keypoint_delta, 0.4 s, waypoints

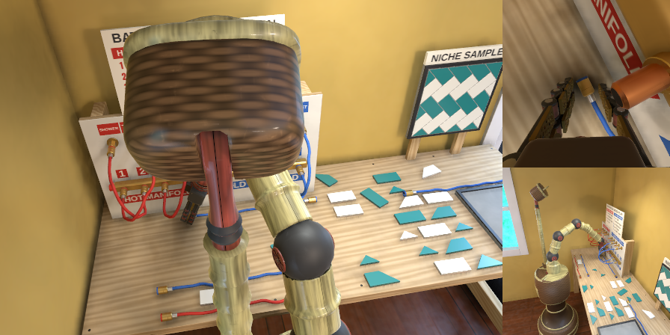R -247 1021 1027, -35 92 18, 26 -9 96, 42. Base. Camera 1057, -2 62 78, 100 3 0

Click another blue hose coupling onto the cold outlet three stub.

R497508502510497539489504462
